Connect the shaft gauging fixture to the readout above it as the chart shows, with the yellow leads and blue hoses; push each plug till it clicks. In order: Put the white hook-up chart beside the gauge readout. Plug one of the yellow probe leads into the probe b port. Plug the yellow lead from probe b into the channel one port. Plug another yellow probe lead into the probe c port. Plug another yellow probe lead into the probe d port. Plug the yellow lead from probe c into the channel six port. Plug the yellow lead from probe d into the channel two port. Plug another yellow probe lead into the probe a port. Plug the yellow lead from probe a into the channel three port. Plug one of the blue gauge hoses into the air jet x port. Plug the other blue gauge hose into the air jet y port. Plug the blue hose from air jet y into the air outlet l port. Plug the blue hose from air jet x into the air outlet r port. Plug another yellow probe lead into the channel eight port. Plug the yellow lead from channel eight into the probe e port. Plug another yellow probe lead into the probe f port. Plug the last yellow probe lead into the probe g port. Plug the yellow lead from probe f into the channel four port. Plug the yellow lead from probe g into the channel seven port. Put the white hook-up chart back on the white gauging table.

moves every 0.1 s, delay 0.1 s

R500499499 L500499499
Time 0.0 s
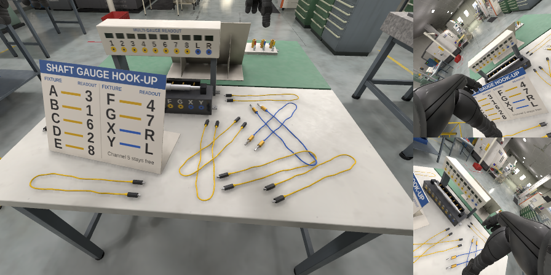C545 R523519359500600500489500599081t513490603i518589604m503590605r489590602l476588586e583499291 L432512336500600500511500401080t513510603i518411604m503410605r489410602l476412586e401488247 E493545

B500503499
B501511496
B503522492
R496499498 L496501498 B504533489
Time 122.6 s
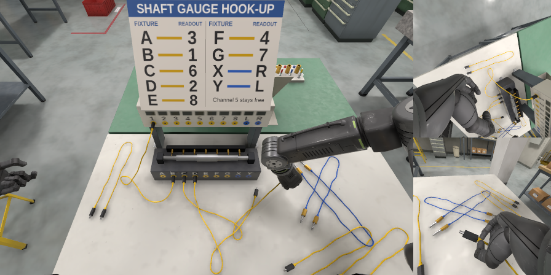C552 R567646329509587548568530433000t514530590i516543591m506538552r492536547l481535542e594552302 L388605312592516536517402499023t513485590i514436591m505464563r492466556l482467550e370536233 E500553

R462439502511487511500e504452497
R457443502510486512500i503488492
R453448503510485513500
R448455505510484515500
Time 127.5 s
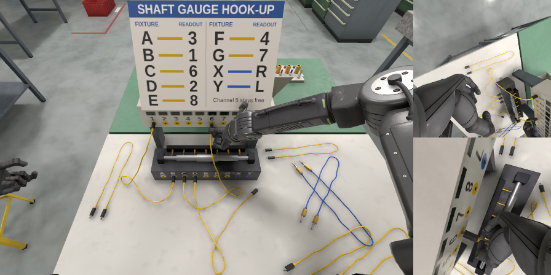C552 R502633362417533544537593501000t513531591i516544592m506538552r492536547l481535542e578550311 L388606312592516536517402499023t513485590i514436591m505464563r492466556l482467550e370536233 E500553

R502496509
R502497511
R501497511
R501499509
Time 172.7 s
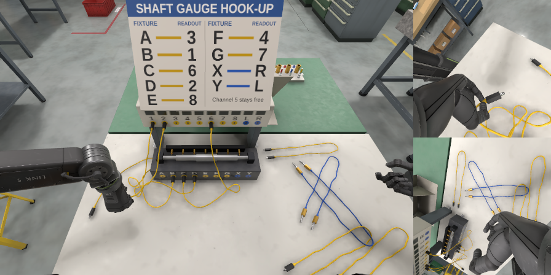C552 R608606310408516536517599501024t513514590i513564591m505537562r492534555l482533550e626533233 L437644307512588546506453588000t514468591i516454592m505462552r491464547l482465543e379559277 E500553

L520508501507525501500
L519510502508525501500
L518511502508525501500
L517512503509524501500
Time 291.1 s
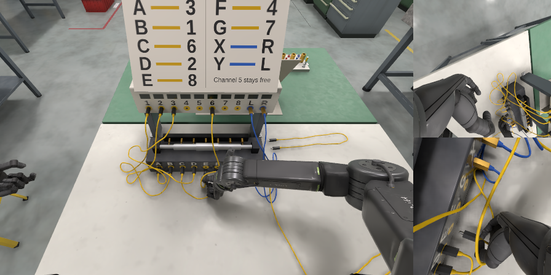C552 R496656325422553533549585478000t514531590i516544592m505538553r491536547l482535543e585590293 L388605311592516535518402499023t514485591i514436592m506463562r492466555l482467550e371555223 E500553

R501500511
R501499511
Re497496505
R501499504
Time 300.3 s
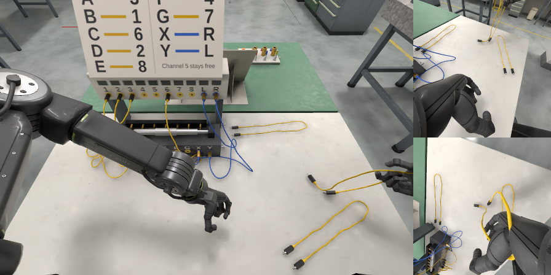C552 R608605310408516537517598501023t513515591i513565591m505537562r492534555l482533550e627542226 L508627283516571431438453437023t514485591i514436592m506463562r492466555l482467550e420551311 E500553

R502500497
hold
hold
hold
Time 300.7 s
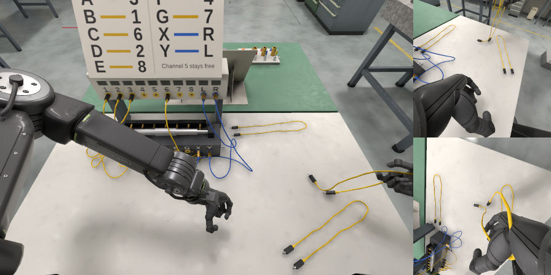C552 R608606310408515537517599501023t513515591i513565591m505537562r492534555l482533550e626542227 L507627283516571432438453437023t514485591i514436592m506463562r492466555l482467550e419551311 E500553

hold
hold
L507503497503503499500
L513506495506507498500
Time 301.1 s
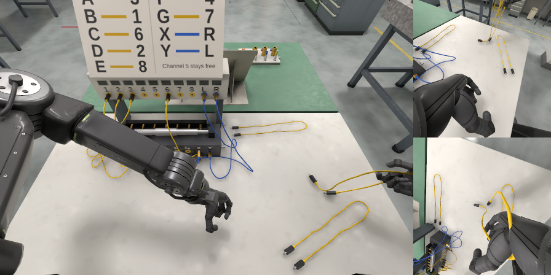C552 R608606310408516537517599501023t513515591i513565591m505537562r492534555l482533550e626542227 L508627283516571432438453437023t514485591i514436592m506463562r492466555l482467550e420552311 E500553

R499499499 L517509494509509497500
L519511494510511496500
L521513493512512495500
L523515493513514494500
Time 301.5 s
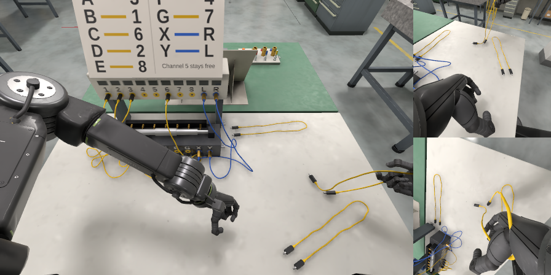C552 R608606310408516537517599501023t513515591i513565591m505537562r492534555l482533550e626542227 L513630282512577437431461439023t514485591i514436592m506463562r492466555l482467550e426556313 E500553

L524517493514515493500
L524518493514517492500
L522520494513517491500e519523499
L520521494513518490500e515528496
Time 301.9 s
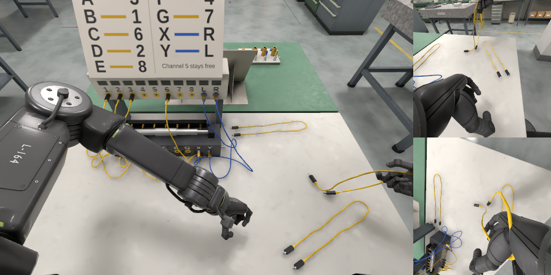C552 R608606310408516537517599501023t513515591i513565591m505537562r492534555l482533550e626542227 L520636280508584447419474448023t514485591i514436592m506463562r492466555l482467550e434562313 E500553

L517523495512518489500e509532493
L515524496511518489500e507531492
L512528497510518489500e506530491
L510532497508517490500e508527491
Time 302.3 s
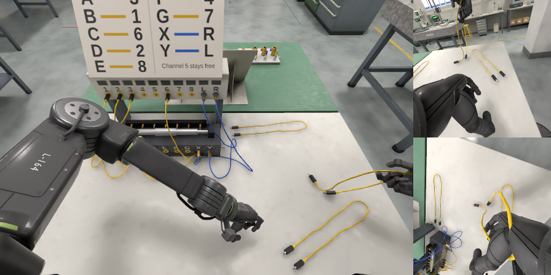C552 R608605310408516537517599501023t513515591i513565591m505537562r492534555l482533550e626542227 L526643279508589456408490463023t514485591i514436592m506463562r492466555l482467550e437571311 E500553

L507534498506513492500e507527490
L504533498503509495500e505526490
L501524499e502519492
Le501512495
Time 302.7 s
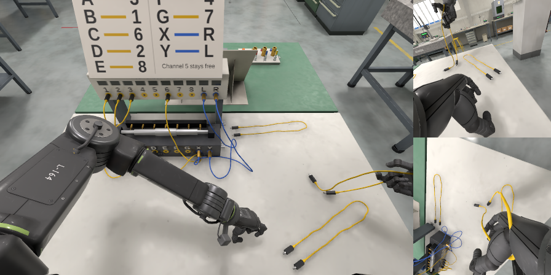C552 R608606310408516537517599501023t513515591i513565591m505537562r492534555l482533550e626542227 L529654279509591460403499476023t514485591i514436592m506463562r492466555l482467550e438579308 E500553

L499505499501500499500
L499501499
hold
hold
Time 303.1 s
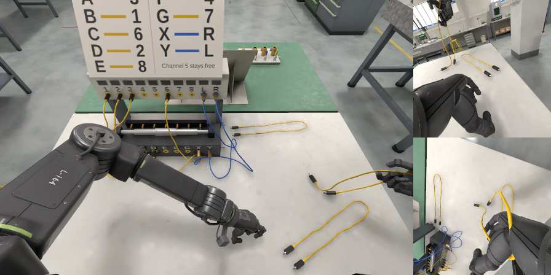C552 R608605310408516537517599501023t513515591i513565591m505537562r492534555l482533550e626542227 L529656279509591461403500477023t514485591i514436592m506463562r492466555l482467550e438581307 E500553

hold
R498494500500497498500 L498487499e496496501
R497489500501494495500 L497474500500499501500e490492502
R496484501501489491500 L494464501498494503500e484490502
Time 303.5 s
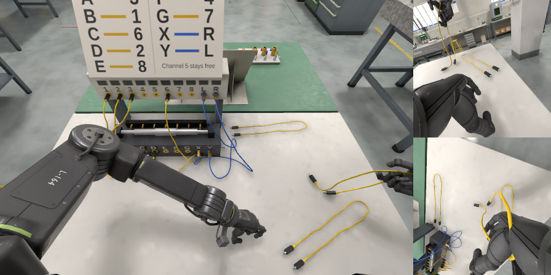C552 R608605310408517535519598501023t513515591i513565591m505537562r492534555l482533550e626542227 L528653279509592461403500477023t514485591i514436592m506463562r492466555l482467550e436580308 E500553

R495483502502485488500 L490461501496489506500
R493483503503482485500 L486463502494484509500
R491485504504481484500 L483466503492481510500
R490487505504480484500 L479470505489480511500
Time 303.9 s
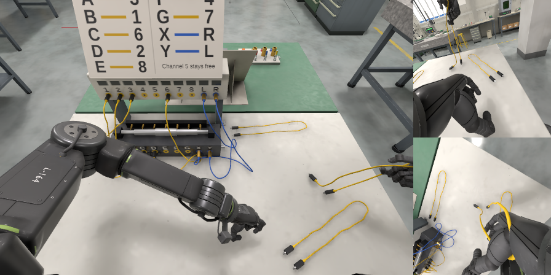C552 R606600311406530519532594508023t513515591i513565591m505537562r492534555l482533550e626542228 L525642280508590457407491463023t514485591i514436592m506463562r492466555l482467550e430578308 E500553

R488490505505480484500 L476473506488480511500
R487493505506480484500 L472475507486480510500
R486496505507480485500 L470477507485481510500
R486500505508480485500 L467478507484481509500
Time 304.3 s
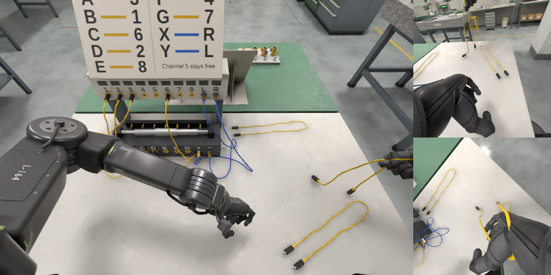C552 R603598312411545501544587522023t513515591i513565591m505537562r492534555l482533550e627542231 L517633282509584447420474446023t514485591i514436592m506463562r492466555l482467550e422573307 E500553

R485504505509480486500 L465479508484481508500
R484509505510479486500 L462480508483481507500
R484513505511479487500 L459481509482482506500
R483518505512479487500 L457482510481482505500
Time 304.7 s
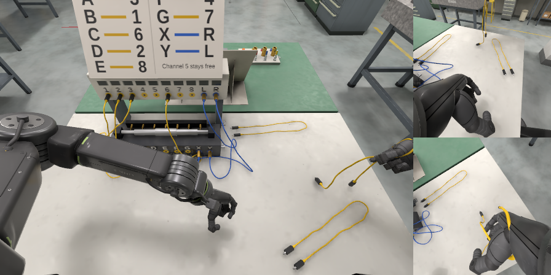C552 R599601314420559487550577541023t513515591i513565591m505537562r492534555l482533550e627543234 L506627284515574435435458437023t514485591i514436592m506463562r492466555l482467550e410568304 E500553

R483521505512480488500 L455483510481482504500
R483526505513480488500 L452483511481481503500
R484529504513480489500 L449484511482481502500
R484533504514480490500 L447484511482481501500
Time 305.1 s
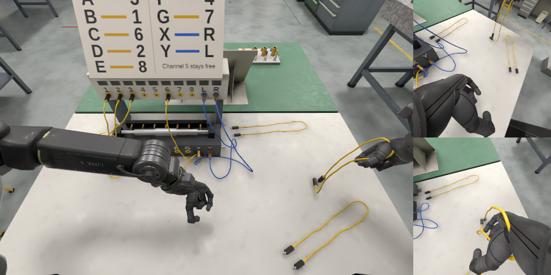C552 R594610315432571479547563561023t513515591i513565591m505537562r492534555l482533550e627545237 L492621288527561425450443435023t514485591i514436592m506463562r492466555l482467550e396563296 E500553

R484537503514480491500 L445485511482481500500
R485540503515480492500 L442486512482481499500
R485543503515480492500 L440486512483480499500
R487544502516481493500 L437487513484479498500
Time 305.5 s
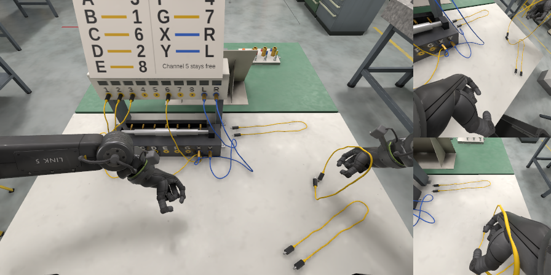C552 R591622317444580477537549579023t513515591i513565591m505537562r492534555l482533550e627548241 L476616292543546422464430438023t514485591i514436592m506463562r492466555l482467550e382559280 E500553

R488543501515482494500 L436487513485479498500
R491539501514484496500 L434488513485478498500
R492533500511486497500 L433488512486478498500
R495522500508491498500 L433489512487477499500
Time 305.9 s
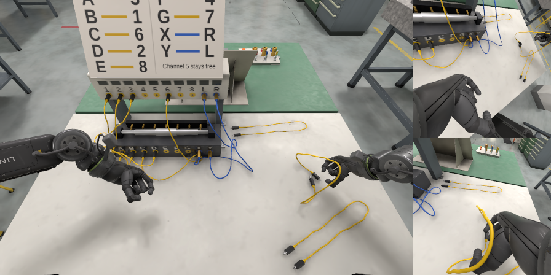C552 R588635318453586480523534591023t513515591i513565591m505537562r492534555l482533550e627551245 L456611296562533429476421443023t514485591i514436592m506463562r492466555l482467550e373555263 E500553

L433490512489477500500
L435491512489476501500
R500501499 L436492511490476501500
L438493510490476501500
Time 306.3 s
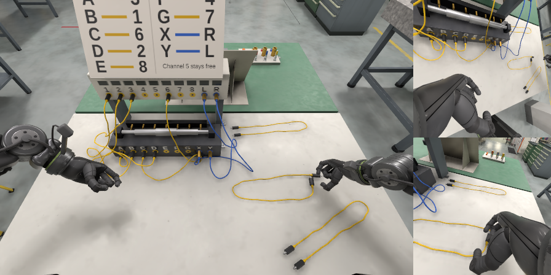C552 R587638318455587481519530593023t513515591i513565591m505537562r492534555l482533550e627553246 L437608301579525443491415449023t514485591i514436592m506463562r492466555l482467550e369551249 E500553

L440494510490475502500
L443494509490475502500
L446494508491475503500
Re500500500 L450495507491476503500e500498480
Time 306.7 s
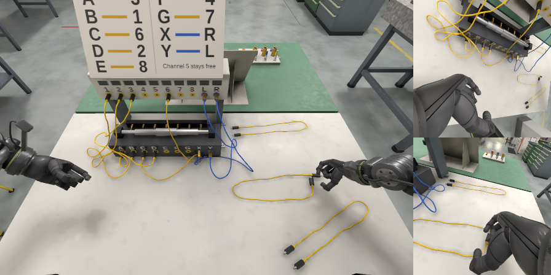C552 R587638318455587481519530593023t513515591i513565591m505537562r492534555l482533550e627553246 L419606305591522464505409458023t514485591i514436592m506463562r492466555l482467550e369548241 E500553

L453496507491476503500
L456497506490476502500
L458498506490476501500
L462498505490476501500
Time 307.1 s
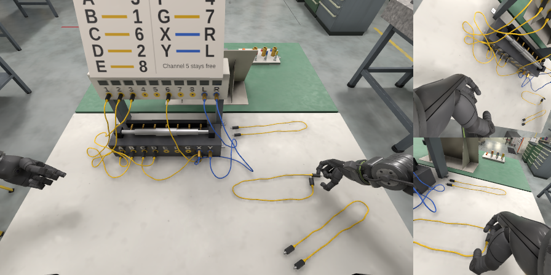C552 R587638318455587481519530593023t513515591i513565591m505537562r492534555l482533550e627553246 L405605308597522487517406471023t514485591i514436592m506463562r492466555l482467550e369547235 E500553

L465498504490475500500
L469499503491475499500
L473500502491475498500
L478501501492476497500
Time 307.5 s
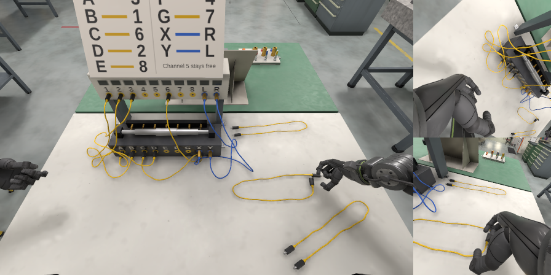C552 R587638318455587481519530593023t513515591i513565591m505537562r492534555l482533550e627553246 L394605311597521511522403486023t514485591i514436592m506463562r492466555l482467550e369546232 E500553

L482501500493477496500
L487502500495480495500
L491503499497484495500
L495502499498490496500
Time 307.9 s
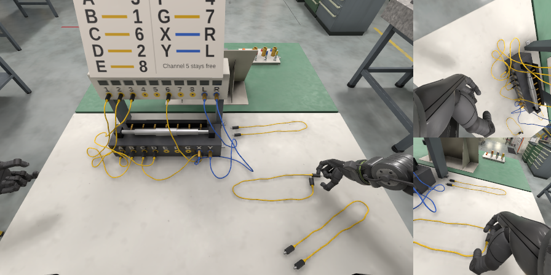C552 R587638318455587481519530593023t513515591i513565591m505537562r492534555l482533550e627553246 L389605312593517531519402497023t514485591i514436592m506463562r492466555l482467550e369546229 E500553

hold
L499500499
L500500499500499500500
hold
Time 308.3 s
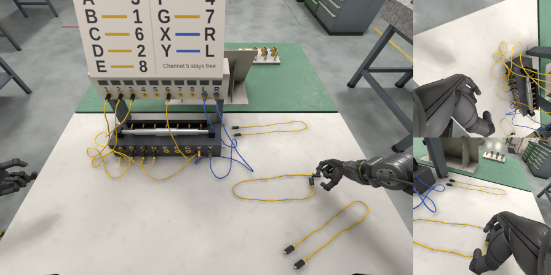C552 R587638318455587481519530593023t513515591i513565591m505537562r492534555l482533550e627553246 L388606312592516536517401499023t514485591i514436592m506463562r492466555l482467550e369545228 E500553

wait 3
L501499498
R501500499
hold
L501499499
hold
hold
B500496500
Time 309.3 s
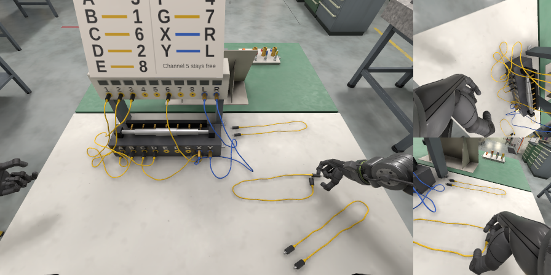C552 R587638318455587481519530593023t513515591i513565591m505537562r492534555l482533550e627553246 L389606312592516536517401499023t514485591i514436592m506463562r492466555l482467550e369545228 E500553

B500485500
B500470500
B500457500
R508502499 B500448500
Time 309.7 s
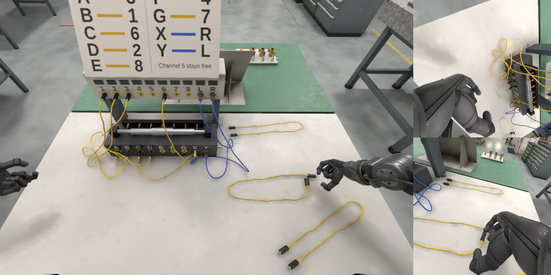C552 R589638318455587481520530593023t513515591i513565591m505537562r492534555l482533550e630553246 L390606312592515536517401499023t514485591i514436592m506463562r492466555l482467550e372545228 E500553

B500444500
B500447500
B500455500
B501469500
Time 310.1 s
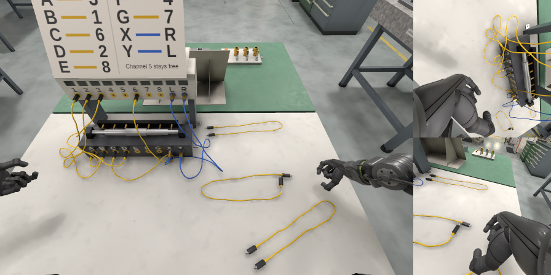C552 R587639318454587481519530593023t513515591i513565591m505537562r492534555l482533550e625553246 L388605312592516536518402499023t514485591i514436592m506463562r492466555l482467550e367545228 E500553

L494502498 B500484500
hold
hold
hold
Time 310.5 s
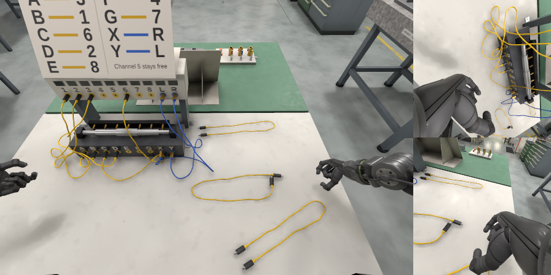C552 R587638318455587481519530593023t513515591i513565591m505537562r492534555l482533550e627553246 L388606312592516536517401499023t514485591i514436592m506463562r492466555l482467550e369545228 E500553

hold
hold
hold
hold
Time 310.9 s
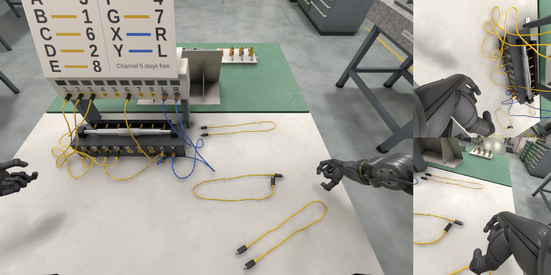C552 R587638318455587481519530593023t513515591i513565591m505537562r492534555l482533550e627553246 L389605312592516536517402499023t514485591i514436592m506463562r492466555l482467550e369545228 E500553

hold
R498505499502497499500
R497513499505494499500
R496521499507491499500
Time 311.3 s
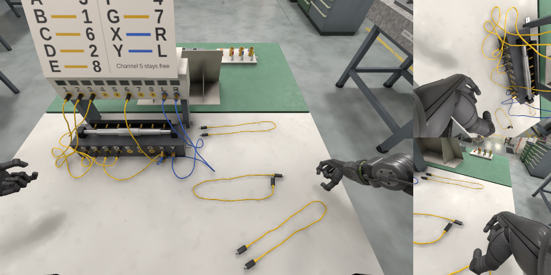C552 R587640318456588481517529594023t513515591i513565591m505537562r492534555l482533550e627553247 L389606312592516536517401499023t514485591i514436592m506463562r492466555l482467550e370545228 E500553

R495526499509489499500
R494528498510488499500
R494530498510488499500
R495530498509490499500
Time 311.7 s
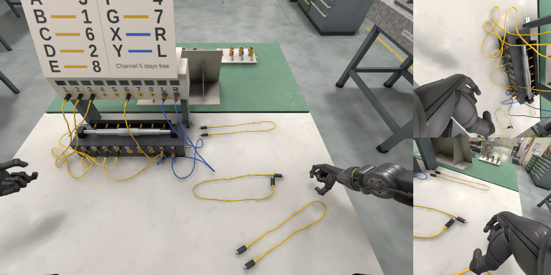C552 R585648318459590485506519598023t513515591i513565591m505537562r492534555l482533550e626557250 L389606312592516536517401499023t514485591i514436592m506463562r492466555l482467550e369545228 E500553

R497528498506493499500
R499520498
hold
hold
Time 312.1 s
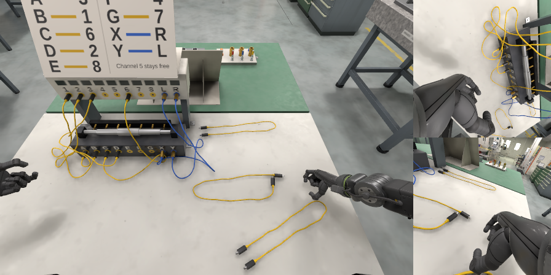C552 R584656318460591487500514599023t513515591i513565591m505537562r492534555l482533550e625561253 L389606312592516536517401499023t514485591i514436592m506463562r492466555l482467550e369545228 E500553

hold
hold
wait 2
R501488500500501500500
R502475500500503501500
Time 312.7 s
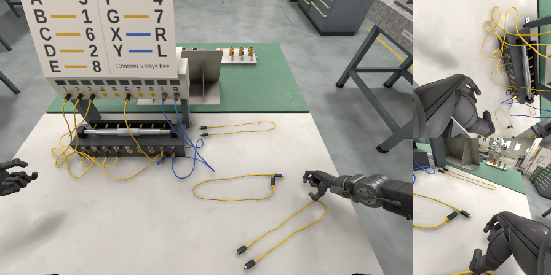C552 R585656318460591487500514599023t513515591i513565591m505537562r492534555l482533550e625561253 L389606312592516536517401499023t514485591i514436592m506463562r492466555l482467550e369545228 E500553

R505462500500509501500
R508454501501516501500
R513451502501522500500
R518450505501525500500
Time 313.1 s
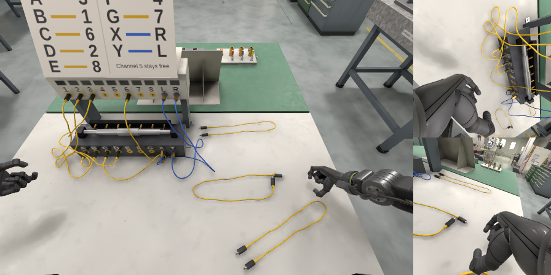C552 R586645319459591491510514598023t513515591i513565591m505537562r492534555l482533550e627554246 L389606312592516536517401499023t514485591i514436592m506463562r492466555l482467550e369545228 E500553

R522452506500526500500
R525455508500527501500
R527460508500527501500
R529464509501527501500
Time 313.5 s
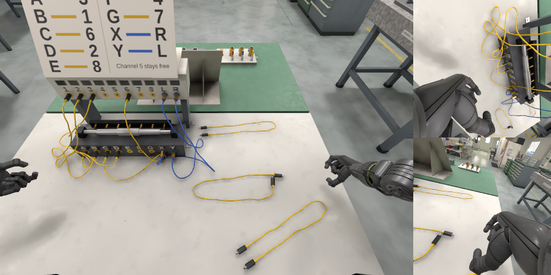C552 R593630321458591503537514592023t513515591i513565591m505537562r492534555l482533550e628546239 L389606312592516536517401499023t514485591i514436592m506463562r492466555l482467550e369545228 E500553

R530470509501526500500
R532475510500526500500
R533482510500526500500
R533488510500527500500
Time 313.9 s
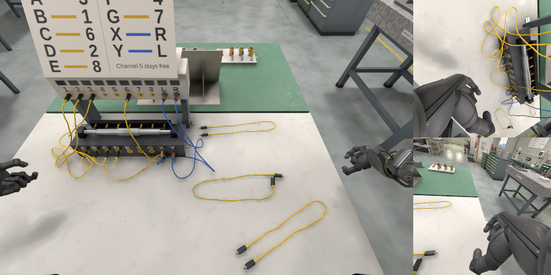C552 R603620325460590515562514577023t513515591i513565591m505537562r492534555l482533550e628544236 L389606312592516536517401499023t514485591i514436592m506463562r492466555l482467550e369545228 E500553

R533495511501527500500
R533502511500527500500
R533509511500526500500
R532515511500526500500
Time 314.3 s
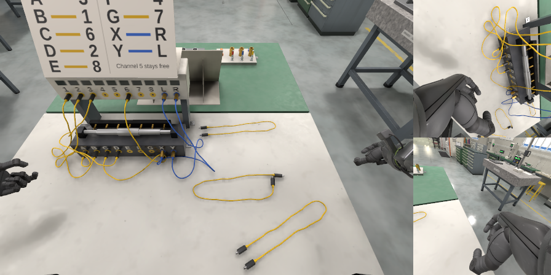C552 R613619329466590526581514556023t513515591i513565591m505537562r492534555l482533550e628545238 L389606312592516536517401499023t514485591i514436592m506463562r492466555l482467550e369545228 E500553

R531521510501526499500
R529527509501527499500
R526532508500526499500
R524535507500525499500
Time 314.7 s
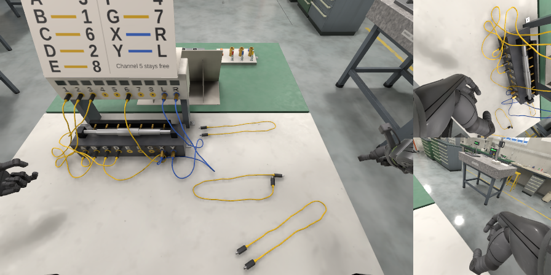C552 R623626332475590535594514531023t513515591i513565591m505537562r492534555l482533550e627550245 L389606312592516536517401499023t514485591i514436592m506463562r492466555l482467550e369545228 E500553

R519534506500522499500
R515530504500518499500
R509520502500512499500
hold
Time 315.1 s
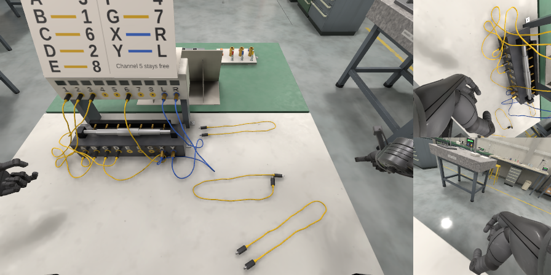C552 R630636335484590540599514509023t513515591i513565591m505537562r492534555l482533550e626556251 L389606312592516536517401499023t514485591i514436592m506463562r492466555l482467550e369545227 E500553

hold
R500501499
hold
hold
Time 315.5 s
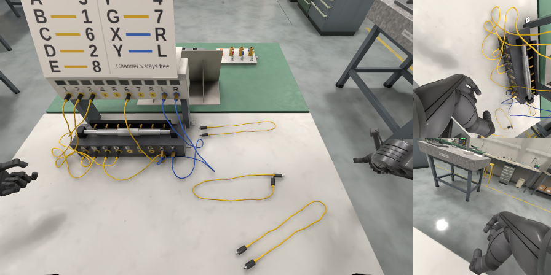C552 R630638335486590540599513505023t513515591i513565591m505537562r492534555l482533550e626557252 L389606312592516536517401499023t514485591i514436592m506463562r492466555l482467550e369545228 E500553

B499502500
B497510500
B495521500
B492532500
B489542500
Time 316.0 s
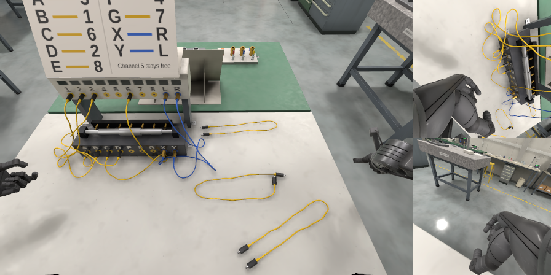C552 R629639335485590540599514505023t513515591i513565591m505537562r492534555l482533550e622557251 L388605311592516536518402499023t514485591i514436592m506463562r492466555l482467550e365545227 E500553

B486551500
B485557499
B483562499
B483565500
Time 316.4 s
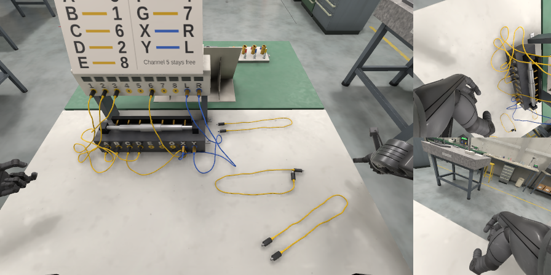C552 R630638335486590540599513505023t513515591i513565591m505537562r492534555l482533550e622557251 L389606312592516536517401499023t514485591i514436592m506463562r492466555l482467550e366545227 E500553

B482565500
B483564500
B484561499
B486555500
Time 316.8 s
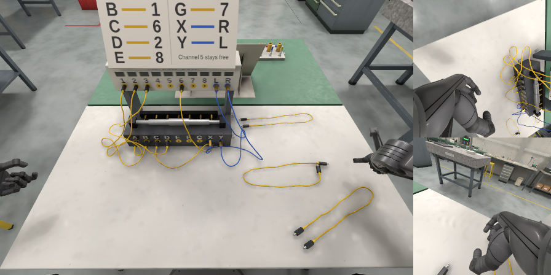C552 R631638335486590540599513505023t513515591i513565591m505537562r492534555l482533550e623557252 L389606312592516536517401499023t514485591i514436592m506463562r492466555l482467550e367545227 E500553

B487547500
B490538500
B492529500
B495518500
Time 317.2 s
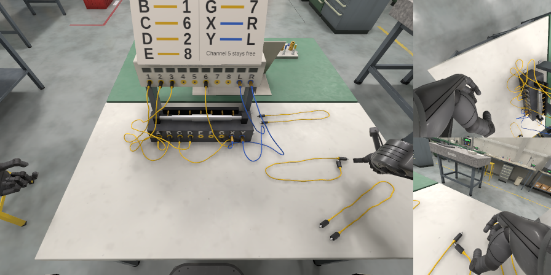C552 R631637335486590540599513505023t513515591i513565591m505537562r492534555l482533550e626557252 L389606312592515536517401499023t514485591i514436592m506463562r492466555l482467550e370545228 E500553

hold
hold
hold
hold
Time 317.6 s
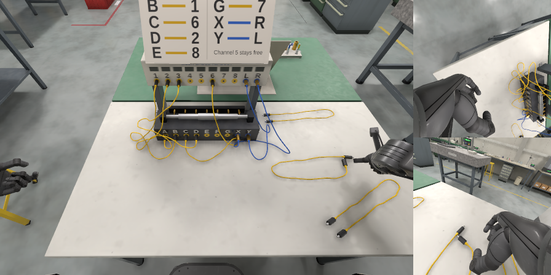C552 R631638335486590540599513505023t513515591i513565591m505537562r492534555l482533550e626557252 L389606312592516536517401499023t514485591i514436592m506463562r492466555l482467550e370545228 E500553

hold
hold
R501507500500504500500
R505517501500509500500
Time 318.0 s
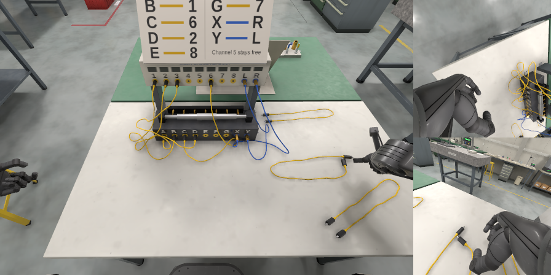C552 R631638335486590540599513505023t513515591i513565591m505537562r492534555l482533550e626557253 L389606312592516536517401499023t514485591i514436592m506463562r492466555l482467550e370545228 E500553

R509530503500515500500
R510538504500518500500
R508541503500517500500
R505539501500512500500
